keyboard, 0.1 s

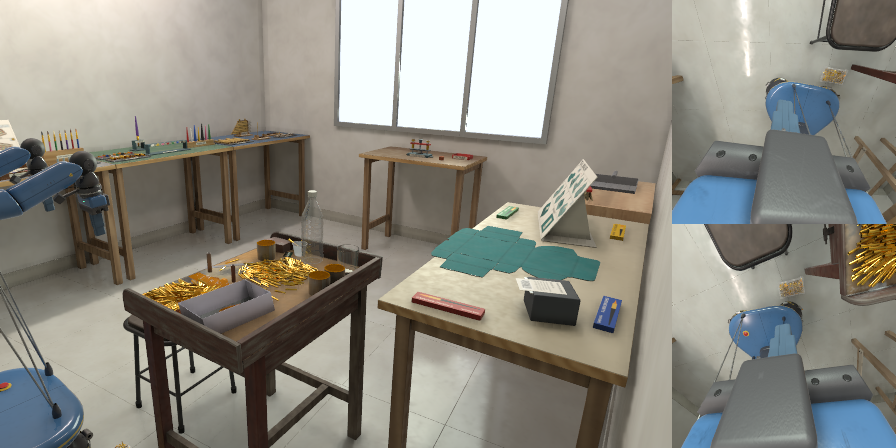R -753 491 1423, 6 100 7, 76 0 -65, 0. L -1068 491 1688, 6 100 7, 77 0 -64, 0. Base. Camera 596, 1 30 95, 100 -2 0

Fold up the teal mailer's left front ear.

B 4 19 -1.7
